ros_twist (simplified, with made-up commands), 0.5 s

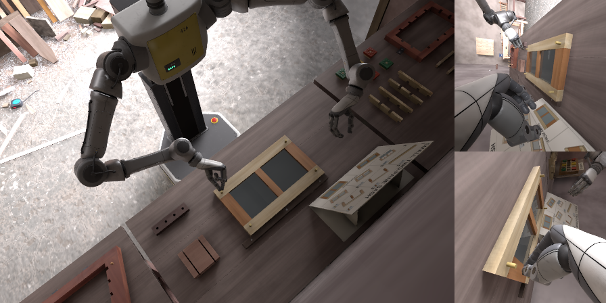R 549 -170 77, 71 -30 -64, 37 93 -2, 0, tips 18 46 134, 18 56 135, 7 48 68, -11 47 61. L 719 336 175, 66 -24 -71, 34 94 0, 30, tips 15 -27 134, 25 -73 135, 6 -74 135, -11 -74 131. Base. Camera 1029 -380 1388, -40 23 -89, 62 78 -8

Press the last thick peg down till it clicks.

right_twist: {linear: {x: 0.024, y: -0.020, z: 0.014}, angular: {x: 0.01, y: 0.03, z: 0.11}}
right_gripper: {position: 0.000}
right_thumb: {thumb_x: -0.010, thumb_y: -0.071, thumb_z: 0.030}
right_index: {index_x: -0.012, index_y: 0.068, index_z: 0.035}
right_middle: {middle_x: 0.000, middle_y: -0.005, middle_z: 0.013}
right_ring: {ring_x: 0.000, ring_y: -0.003, ring_z: 0.012}
left_twist: {linear: {x: 0.001, y: 0.000, z: -0.001}, angular: {x: 0.00, y: 0.00, z: 0.00}}
left_gripper: {position: 0.031}
left_thumb: {thumb_x: 0.000, thumb_y: 0.000, thumb_z: 0.000}
left_index: {index_x: 0.000, index_y: 0.000, index_z: 0.000}
left_middle: {middle_x: 0.000, middle_y: 0.000, middle_z: 0.000}
left_ring: {ring_x: 0.000, ring_y: 0.000, ring_z: 0.000}
cmd_vel: {linear: {x: 0.000, y: 0.000}, angular: {z: 0.000}}
